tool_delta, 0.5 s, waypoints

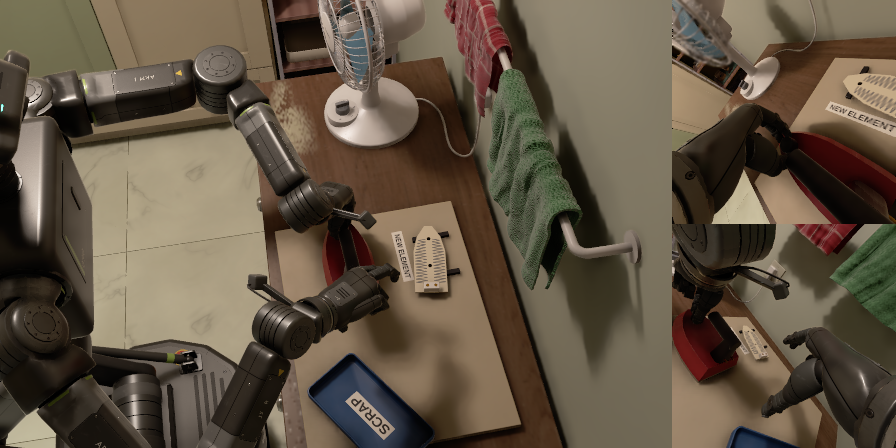R -25 1181 676, 29 92 25, 69 -38 61, 96, tips 15 -12 123, 24 105 124, 6 106 125, -10 40 66, -22 39 60. L -73 1268 891, 0 100 0, -31 0 -95, 21, tips 15 -28 124, 24 -65 125, 7 -64 125, -10 -42 58, -21 -41 53. Camera 1343, -5 82 58, 100 6 0

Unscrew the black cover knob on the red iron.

R500500500500500500500t500500500i499500500m500500500r500500500l500500500 L501499497500500572509t500504500i500495500m500495500r500500500l501500500
